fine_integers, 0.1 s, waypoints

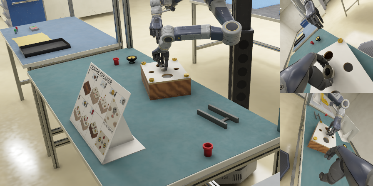R 384 37 1003, 0 0 -100, 7 100 0, 50, tips 14 14 124, 23 79 125, 6 80 125, -10 40 66, -22 39 59. L 367 333 946, 0 0 -100, -40 92 0, 41, tips 15 -18 124, 24 -74 125, 6 -74 125, -11 -43 56, -22 -42 51. Base. Camera 356 2092 1630, 8 -90 -43, -100 -5 -8
38449,3661,100280,-1175,-31347,-30,5032,1443,1408,12408,2347,7927,12513,625,7952,12541,-996,4017,6597,-2180,3910,5918,36688,33279,94593,-6377,30755,37,4054,1516,-1839,12428,2384,-7389,12530,622,-7396,12491,-1054,-4306,5617,-2203,-4157,5070,0,0,0

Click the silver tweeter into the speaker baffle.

38432,3669,100283,-1175,-31339,-50,5032,1443,1408,12408,2347,7927,12513,625,7952,12541,-996,4017,6597,-2180,3910,5918,36614,33311,93225,-6378,30760,53,2560,1662,-3832,12034,2243,-6316,12332,610,-6470,12270,-1076,-4330,5611,-2171,-4076,5145,0,0,0
